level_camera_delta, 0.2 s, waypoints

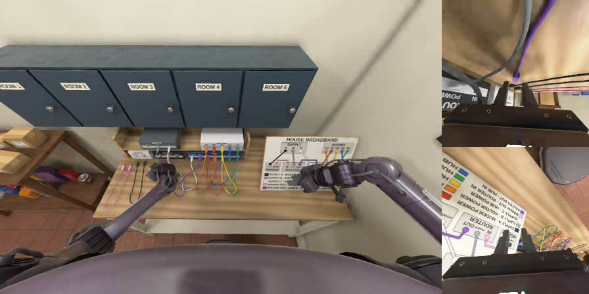R 308 586 275, -32 89 32, -71 0 -70, 25. L -380 734 405, -63 67 39, -52 0 -85, 28. Base. Head 0 52. Camera 769, 0 79 61, 100 0 0

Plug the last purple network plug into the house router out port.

R500500500 L499514501501499500500 B500500500
